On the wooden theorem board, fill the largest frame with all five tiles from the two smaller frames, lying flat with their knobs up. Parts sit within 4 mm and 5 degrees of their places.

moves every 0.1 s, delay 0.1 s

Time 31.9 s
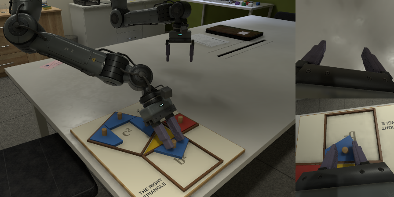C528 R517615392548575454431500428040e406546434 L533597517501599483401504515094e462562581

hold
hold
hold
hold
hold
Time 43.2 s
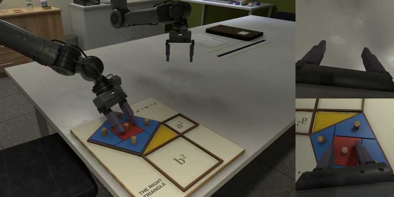C528 R481615413553577464443500418056e370534433 L533597517501599483401504515094e462562581

R500483500
R499472501e492488494
R495463503
R491459506
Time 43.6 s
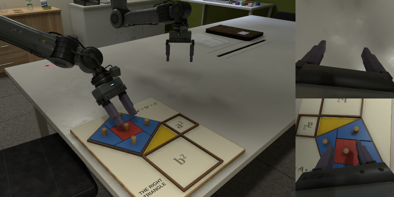C528 R480604414553577464443500418056e367528430 L533597517501599483401504515094e462562581

R486459509
R485463510
R486470510e489474492
R491480507e492483496
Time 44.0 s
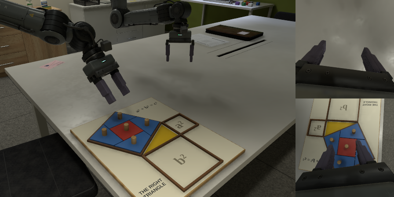C528 R474587418553577464444500417056e361514424 L533597517501599483401504515094e462562581

R496491503
hold
hold
hold
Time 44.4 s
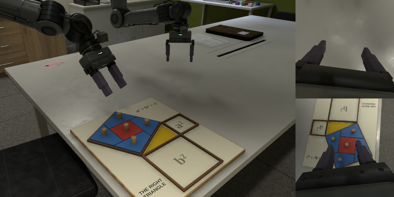C528 R473585419553577464443500418056e360512423 L533597517501599483401504515094e462562581

hold
hold
hold
hold
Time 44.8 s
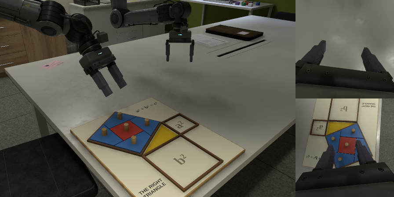C528 R473585419553577464443500418056e360512423 L533597517501599483401504515094e462562581

hold
hold
hold
hold
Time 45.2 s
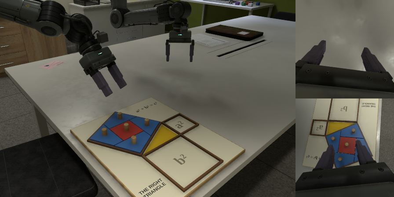C528 R473585419553577464443500418056e360512423 L533597517501599483401504515094e462562581

done
